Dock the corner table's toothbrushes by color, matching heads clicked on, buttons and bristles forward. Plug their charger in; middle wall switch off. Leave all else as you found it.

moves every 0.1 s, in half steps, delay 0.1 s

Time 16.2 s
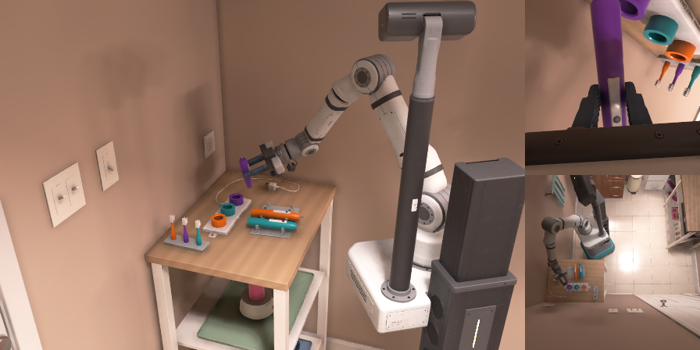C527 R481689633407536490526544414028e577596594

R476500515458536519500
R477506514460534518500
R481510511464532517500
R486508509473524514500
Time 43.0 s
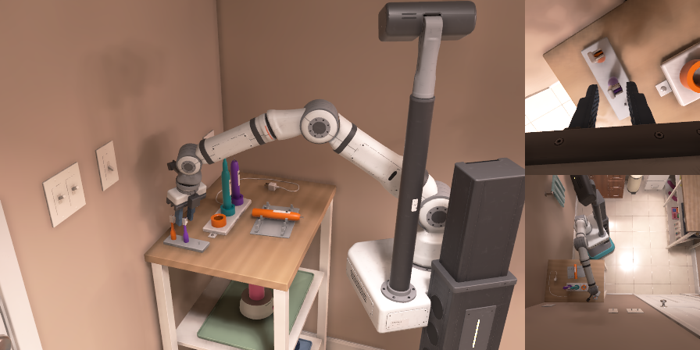C527 R439706578482597518571500571032e537617558

R500570500501498502500
R500550500
R500528500500500500468
R500514500
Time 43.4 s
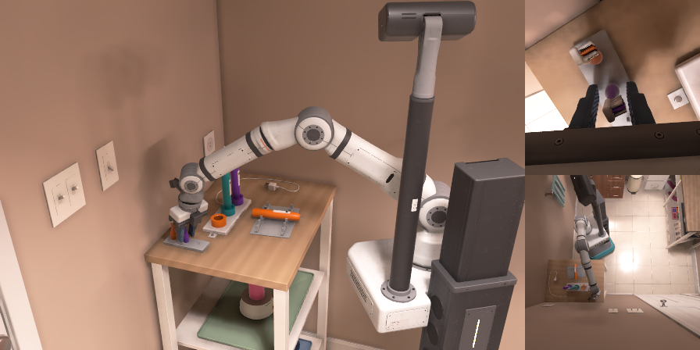C527 R439719578482597518570500571032e533622558

R500506500
hold
hold
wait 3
R500490500
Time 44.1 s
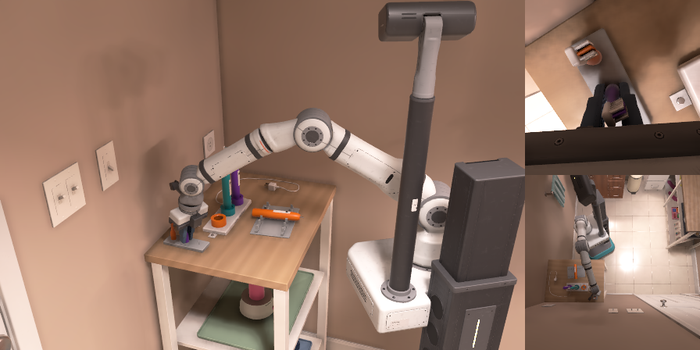C527 R439721578482597518570500571015e533623558

R501476502500502500500
R505454509500508500500
R510438518499520498500
R516428534499534496500
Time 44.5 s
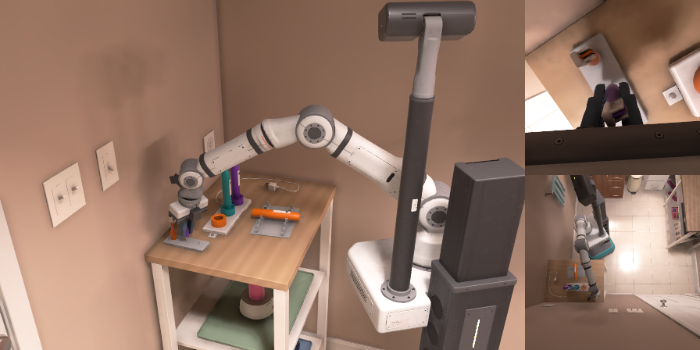C527 R439714580483597519573500568015e534621559

R522424551501546496500
R526424567501554496500
R529424575503558497500
R529430581503558497500
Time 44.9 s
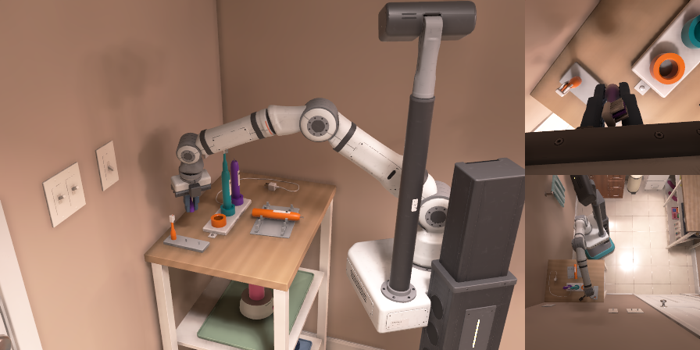C527 R444698591493597523592498539015e537617562

R531432580504556499500
R532436584504554499500
R534438585503554501500
R535446587503554503500
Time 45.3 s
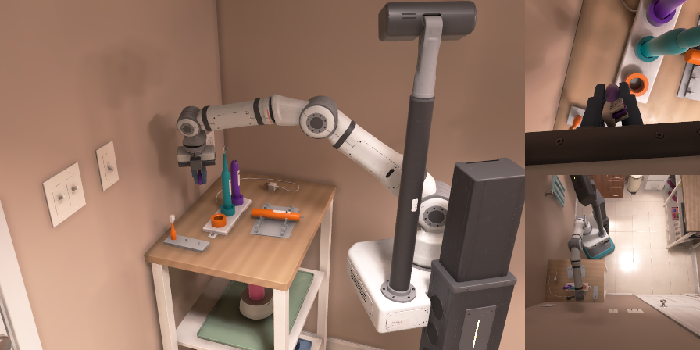C527 R451683609504596526600496498015e538618569

R540452588503554503500
R549462584503552503500
R558472581501550504500
R569482569499548503500
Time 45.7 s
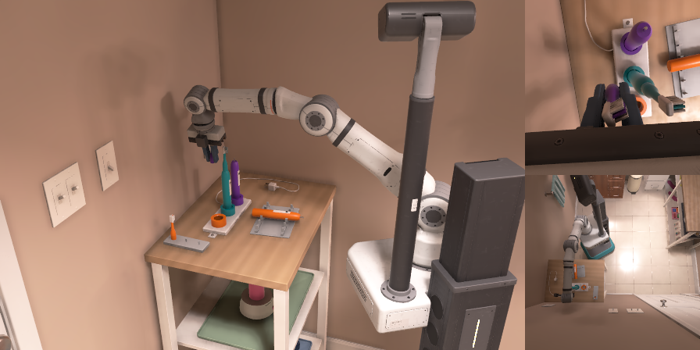C527 R460674627512596525591499459015e539620578

R574492552499544503500
R562500531500534500500
R543502514500522500500
R518504504
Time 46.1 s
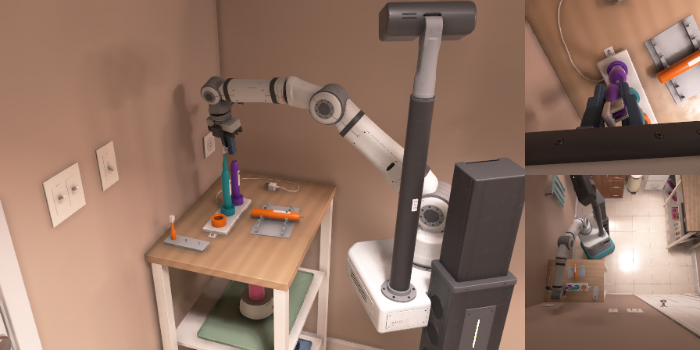C527 R474672637517596520576500435015e547614584

R505500502
R502498499500500500500
hold
hold
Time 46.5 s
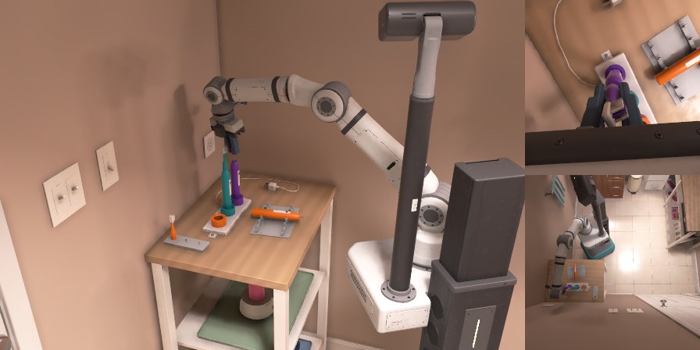C527 R475673638517596520574500433015e548612584

hold
R500504500
R500510500
R500512500
R500512500
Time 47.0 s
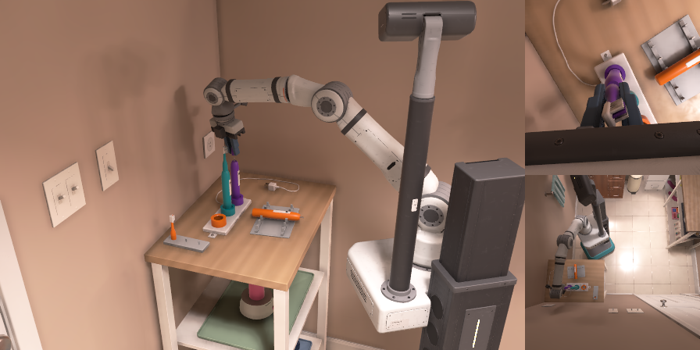C527 R475674638517596520574500433015e548612584

R500512500
R500512500
R499510498
R501510497
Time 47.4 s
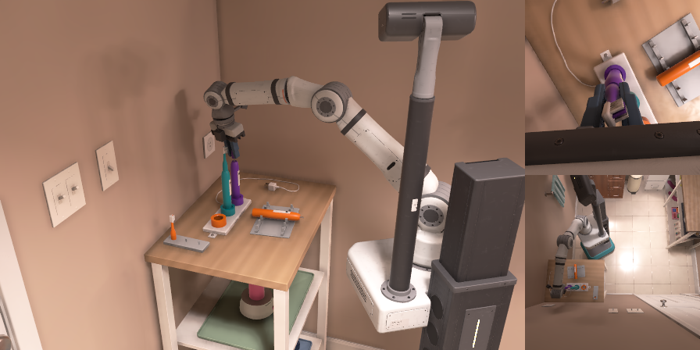C527 R475677638517596520574500433015e548613584

R500510500
R500512500
R500514500
R500514500
